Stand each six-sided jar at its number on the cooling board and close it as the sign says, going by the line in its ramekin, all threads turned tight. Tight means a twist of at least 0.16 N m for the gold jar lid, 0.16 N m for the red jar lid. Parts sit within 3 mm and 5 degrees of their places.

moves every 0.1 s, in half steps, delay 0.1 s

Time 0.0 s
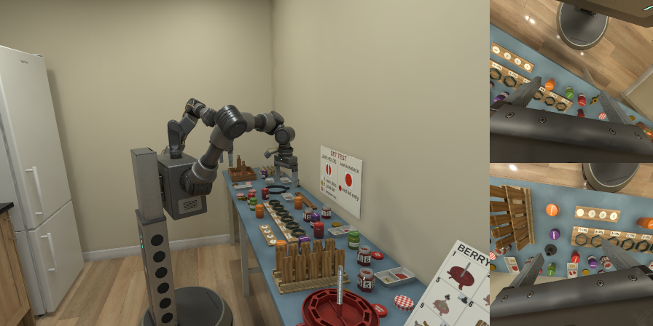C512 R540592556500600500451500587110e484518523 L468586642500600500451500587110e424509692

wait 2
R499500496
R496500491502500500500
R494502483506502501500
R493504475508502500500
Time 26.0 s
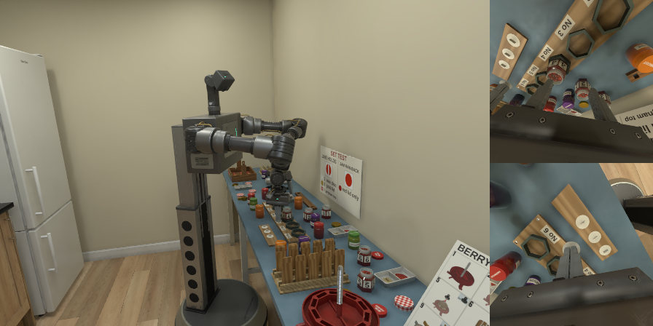C512 R535644585500600500407500537000e533547531 L552632634519595477576500565069e578545692

R548470610500576500500e522474610 L520512633513496512500
R545482605500572498500e515488607 L519514635515496511500
R537502586500560498500e506512587 L519514635513496512500e437490636
R528516564502544500500e501522561 L520510633512496510500
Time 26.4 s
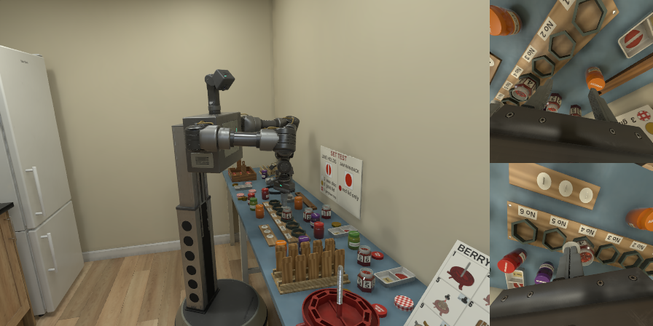C512 R546638612500600499446501584000e539544559 L557635667510599488574500567069e567544732

R518526535502526500500 L522508630512498510500
R506530511 L518512619512498510500
R500518500 L516508603510496508500
L512506585508496507500
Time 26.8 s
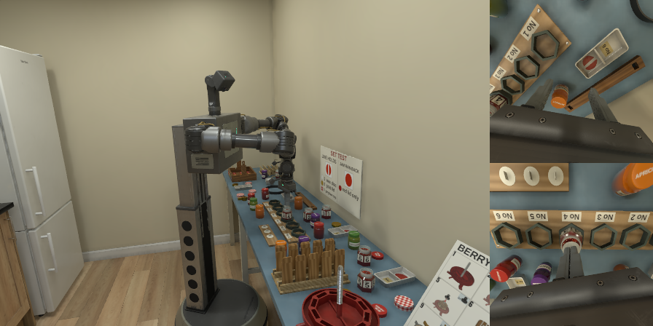C512 R550642618500600500460500592000e538548564 L561637691504600495573500569069e555542749

R500500498500500500500 L509504559505498505500
L506504536505500503500
L503502516
L501500504
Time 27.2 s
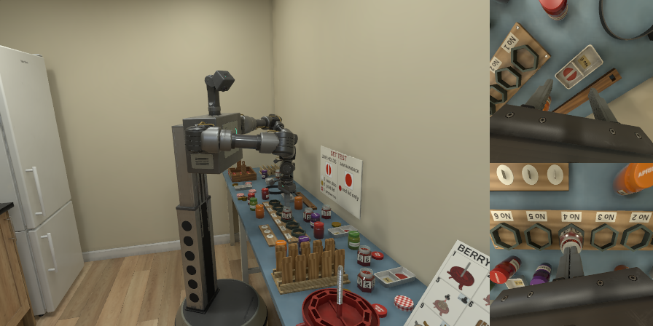C512 R550643618500600500460500592000e538548564 L563638705500600499572500570069e548542757

hold
hold
R498510500
R500520500
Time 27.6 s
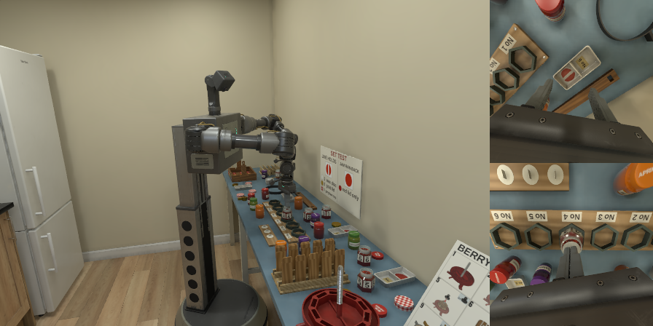C512 R550643618500600500460500592000e538548564 L564638705500600500572500570069e547542757

R500524500
R500518498
hold
hold
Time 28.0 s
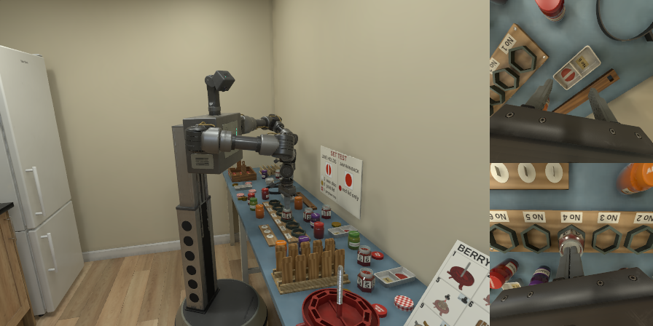C512 R550647618500600500460500592000e538551565 L564638705500600500572500570069e547542757

hold
R500502500500500500510
R500502500500500500508
hold
R500500500
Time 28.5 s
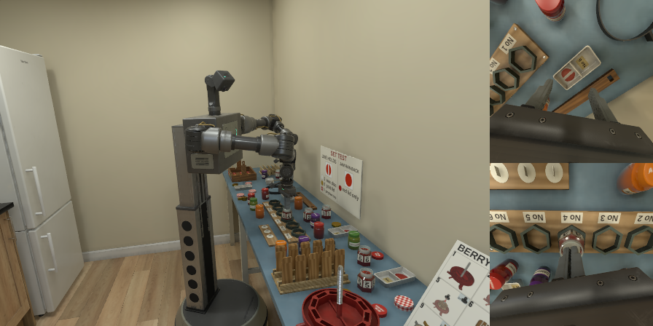C512 R549648618500600500460500592010e538552565 L564638705500600500572500570069e547542757

hold
hold
R500492500
R500478500
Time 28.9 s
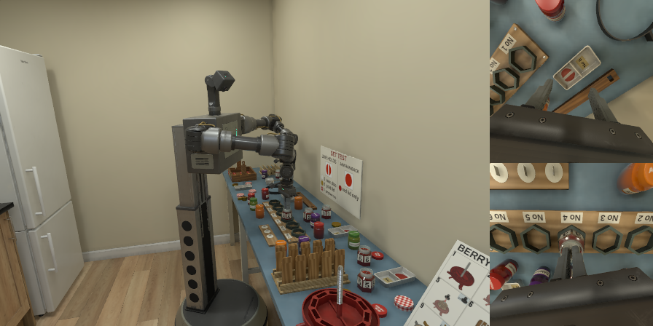C512 R549648618500600500460500592006e538552565 L564638705500600500572500570069e547542757

R500472500
R500476498
R498484500
hold
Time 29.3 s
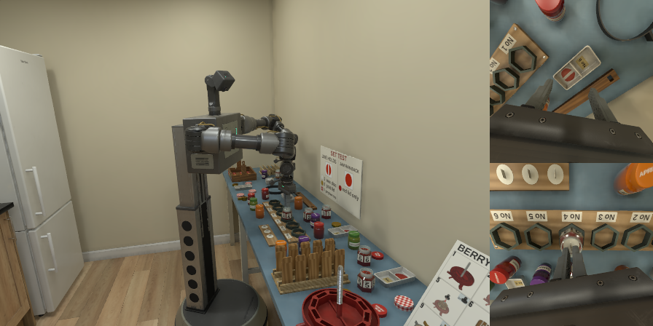C512 R550643618500600500460500592006e538549564 L564638705500600500572500570069e547542757

hold
hold
R500482498
R500464498
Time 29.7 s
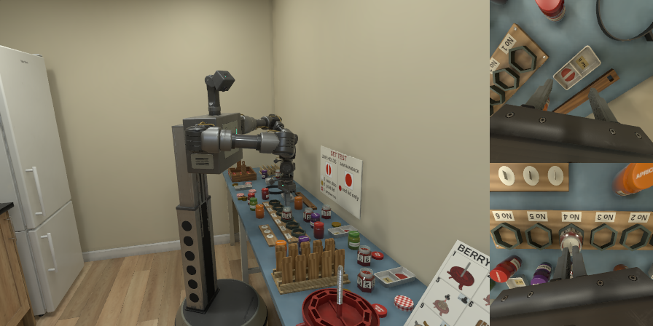C512 R549642618500600500460500592006e538548564 L564638705500600500572500570069e547542757

R502454498
R500458500
R500468500
R500478500
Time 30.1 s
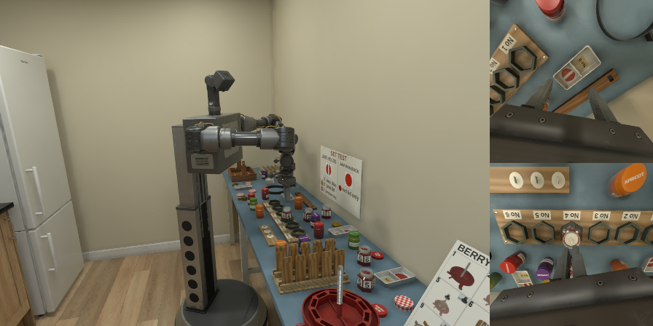C512 R549633618500600500460500592006e539542563 L564638705500600500572500570069e547542757

hold
R500496500
hold
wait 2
B497500495
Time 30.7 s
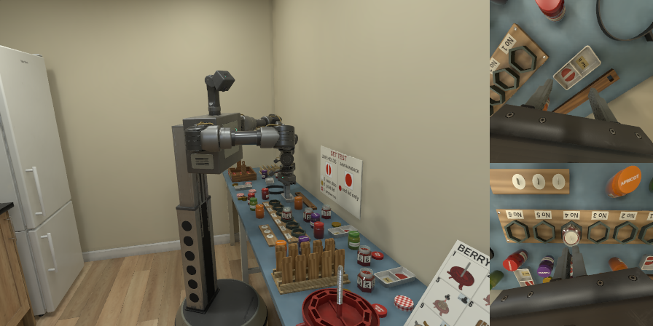C512 R549631618500600500460500592006e539541563 L564638705500600500572500570069e547542757

B492500487
R498500498 B487500476
B481501466
L497498497 B476501457
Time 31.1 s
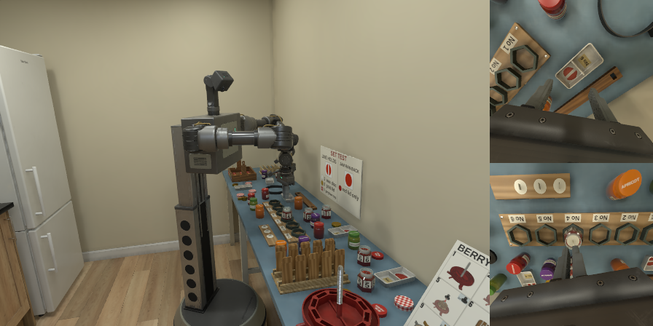C512 R547631616499600500463500593006e534541561 L564638702500600500574500567069e549542754

R497498497 B471501450
Re500492500 L500498498 B467502443
R498500500500502498500 B463502434
B459503429
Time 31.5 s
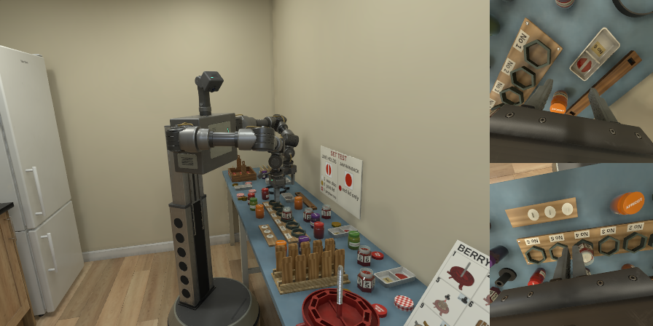C512 R532631605500600500477500597006e512540553 L562638689500600500583500556069e555542742

R496500499 B457503426
B455503422
B454504420
B453504418
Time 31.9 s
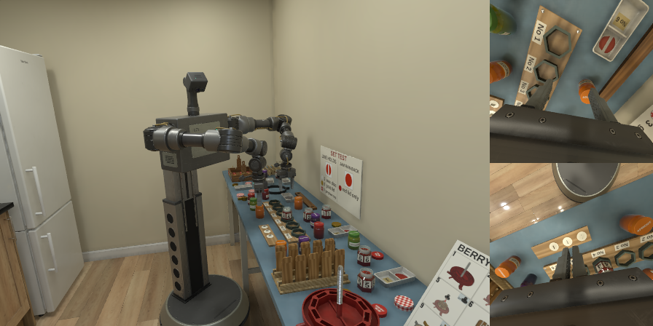C512 R508631594500600500500500600006e476540548 L555638669500600500593500536069e561542723

B454504420
L500500500 B454504421
B455504423
B457503427
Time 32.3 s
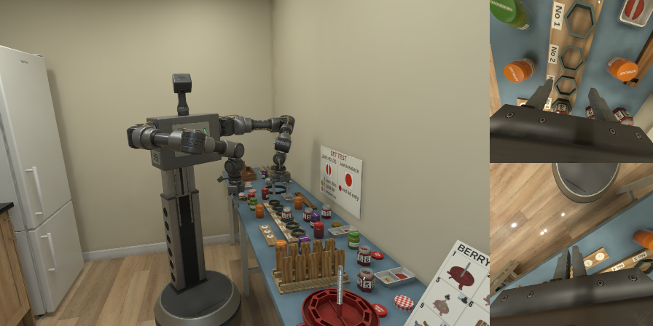C512 R479631589500600500525500597006e437540552 L543638650500600500599500512069e562542700

B459503431
B464503437
B467502443
B472502452
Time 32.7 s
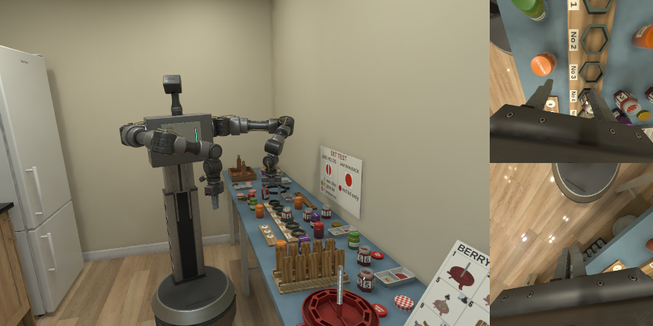C512 R451631591500600499547500588006e399540566 L528638635500600500599500489069e557542678

R502500500 L502500502 B476502459
B481501467
R502500500 B486501477
B492501486
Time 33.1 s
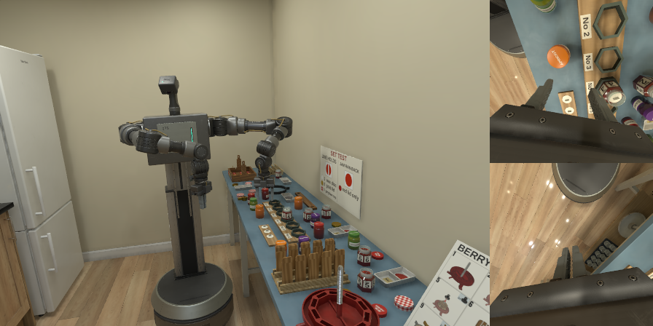C512 R438631594500600499556500583006e387540573 L520638630500600500598500478069e554542672

R504500499 L502502502 B495501495
L502502500 B490501508
B477500522
R499498506500498500500 L499498506 B462499540
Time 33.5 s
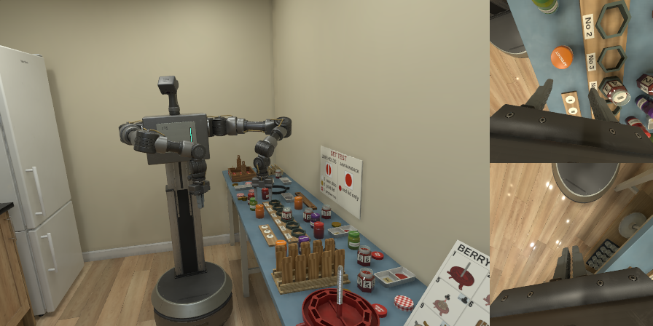C512 R437631597500600500557500582006e385540579 L518638632500600500597500477069e552542678

B450498555
R498494519 L498496519 B443497562
B440497565
L498498500 B443497563
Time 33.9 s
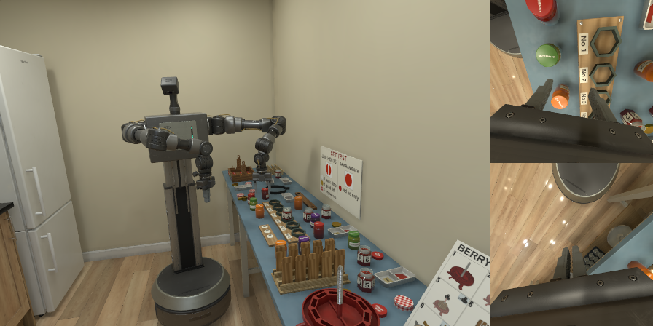C512 R443631622500600500545500589006e393540595 L519638667500600500599500489069e548542713

B449497556
B459498545
L499500494 B473498530
B487499515
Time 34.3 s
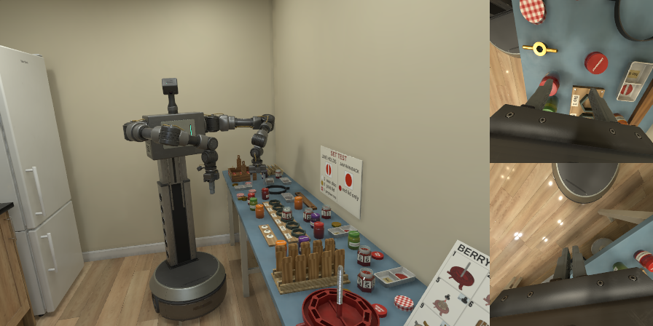C512 R445631652500600499531500595006e401540617 L514638709500600500600500505069e536542758

R500502492 L502502489
hold
hold
hold
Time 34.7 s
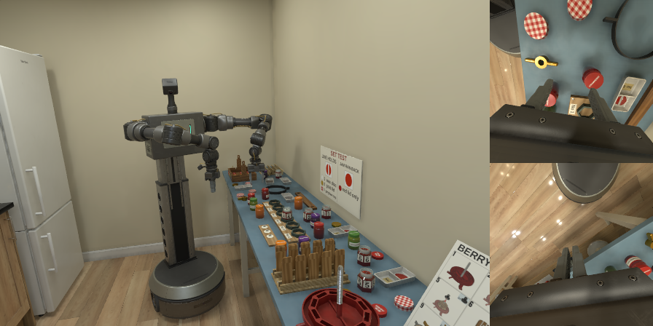C512 R446631656500600500528500596006e403540621 L513638714500600500600500508069e533542765

hold
hold
L500500500
R501502496
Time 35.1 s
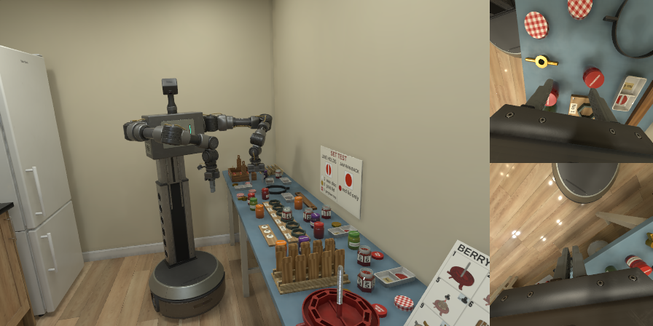C512 R446631657500600500528500596006e402540620 L513638715500600500600500508069e533542764

hold
hold
R475498487500492502540 L510498528 B500500500
R448496468500484502540 L523498558
